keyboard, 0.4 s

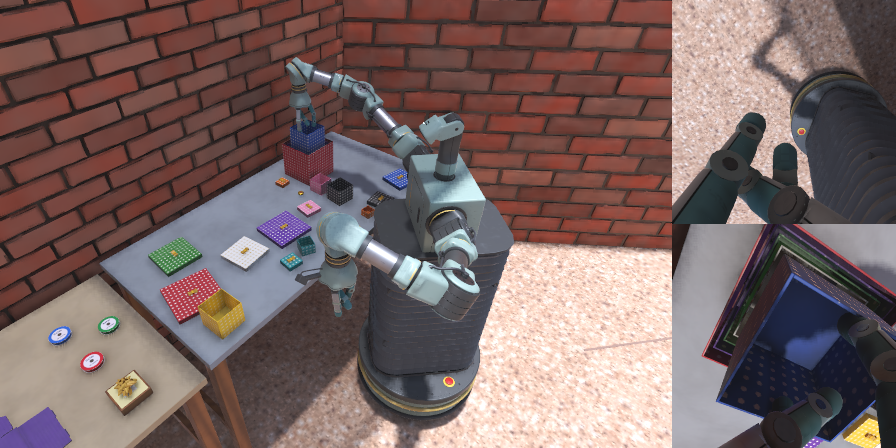R -153 878 1721, 3 100 -3, 77 -4 -63, 71, tips 0 34 130, 44 24 155, -41 22 156. L 0 850 708, 0 100 0, -75 0 66, 32, tips 0 -34 130, 16 -14 157, -15 -7 155. Base. Camera 1936, 0 64 77, 100 1 0

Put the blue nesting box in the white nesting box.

R> f46 e1 z23
